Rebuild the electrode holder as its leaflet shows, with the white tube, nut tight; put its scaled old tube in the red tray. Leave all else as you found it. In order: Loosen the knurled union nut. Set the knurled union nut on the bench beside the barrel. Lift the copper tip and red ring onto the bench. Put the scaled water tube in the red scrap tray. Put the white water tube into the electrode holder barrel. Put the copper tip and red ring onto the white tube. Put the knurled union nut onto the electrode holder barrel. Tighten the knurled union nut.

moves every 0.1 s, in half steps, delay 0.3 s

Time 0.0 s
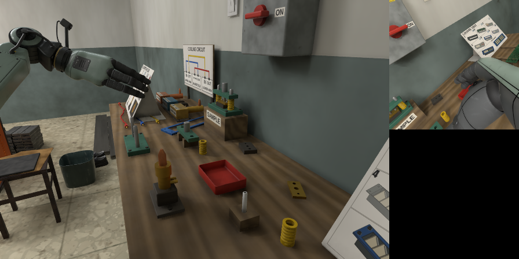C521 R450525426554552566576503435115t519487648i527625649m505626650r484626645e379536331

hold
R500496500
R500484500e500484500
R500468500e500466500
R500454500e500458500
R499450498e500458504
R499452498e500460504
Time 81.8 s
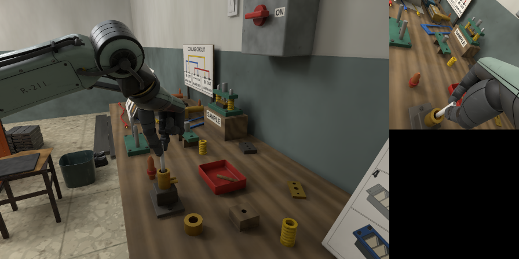C521 R477559376500600504543496590000t519544648i522569650m508554578r486551569e389513312

R500528500
R500518500
hold
hold
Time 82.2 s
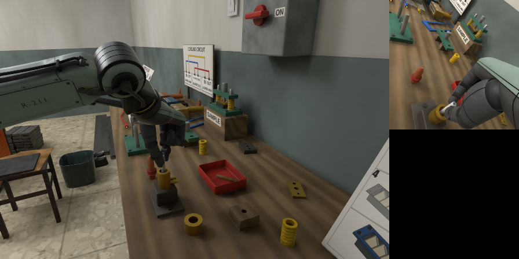C521 R477566376500600504543496590000t519544648i522569650m508554578r486551569e389513312

Rt502506498
Rt502505499i501495499
Rt500502500i500498500
R500500500500498500500t499500500i500501500
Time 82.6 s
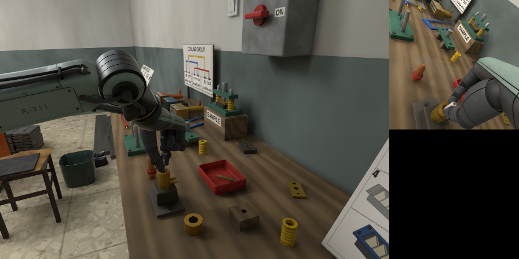C521 R477568376501600504543496590000t519544648i522569650m508554578r486551569e389513312

Rt500499500
R500500500500500500500i500501499
Rt500499500i500501500
Rt500497500i500503500
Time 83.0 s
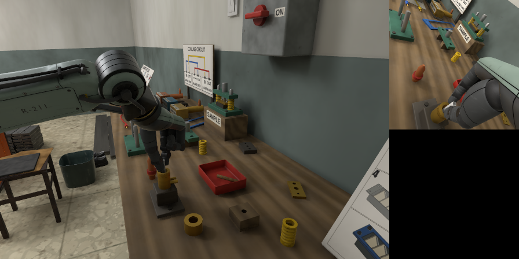C521 R477568376501600504542496591000t519543649i522570651m508554578r486551569e389513312

Rt500493500i499507500m500500502r500499503
R499498498t500490500i498509500m500501504r500499506
R499482498t500489500i498511500m500499508r500498508
R500464500500502500500t500488500i498511500m500499505r500499506
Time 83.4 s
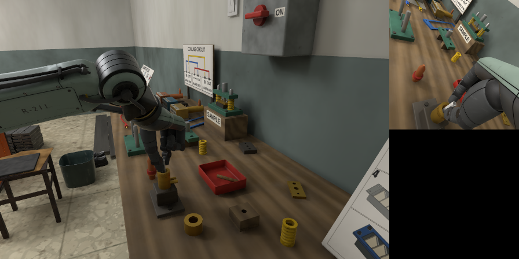C521 R477568376501600504542496591003t519541649i522572650m508554578r486551569e389513312

R498450508t500491500i499508500m500500503r500499504
R490448519m499500503r500500502
R478472547498502501500i500502500r500500502
R466504574497504502500
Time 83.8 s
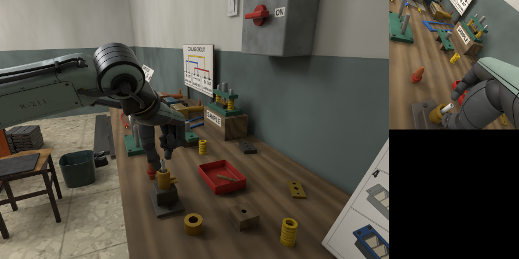C521 R477562376501600504543496590022t519528649i520585650m508553585r487549578e389513312

R460524587497504502500m500500502
R457532586498504501500
R460540580498506501500m500499502
R467544567498510501500
